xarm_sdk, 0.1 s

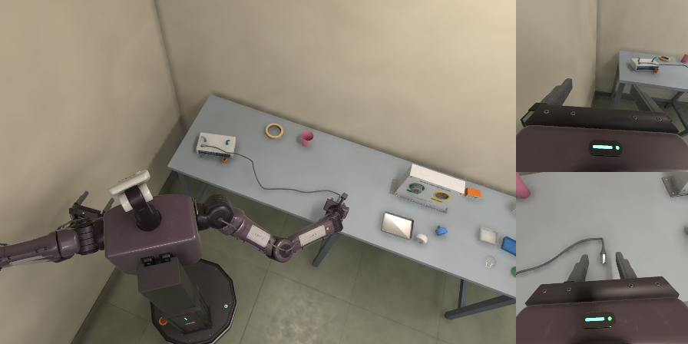R 178 -823 82, 55 -44 -71, -62 -78 0, 50. L 356 267 252, 86 -45 -26, -47 -88 -1, 110. Base. Camera -440 -202 1735, 46 -14 -88, -23 -97 4
right.set_servo_cartesian([177.9, -823.0, 82.1, 179.9, -44.9, -38.3])
right.set_gripper_position(389)
left.set_servo_cartesian([356.0, 266.7, 251.9, -176.8, -75.2, -30.9])
left.set_gripper_position(850)
base.move(0.0, 0.0, 0.0)

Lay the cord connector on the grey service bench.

right.set_servo_cartesian([166.7, -814.5, 117.7, 180.1, -45.0, -38.3])
left.set_servo_cartesian([355.8, 266.8, 251.9, -177.2, -75.2, -30.6])
